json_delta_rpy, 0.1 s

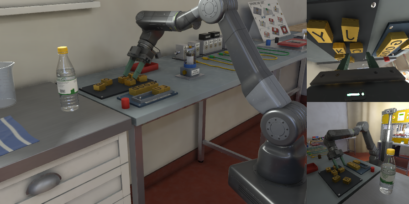R 597 341 914, -26 59 -77, -92 -40 0, 50. Base. Camera -614 684 1274, 88 -32 -36, -35 -94 -3

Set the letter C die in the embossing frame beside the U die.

{"arm": {"position": {"x": 0.1, "y": 0.2, "z": -4.4}}}
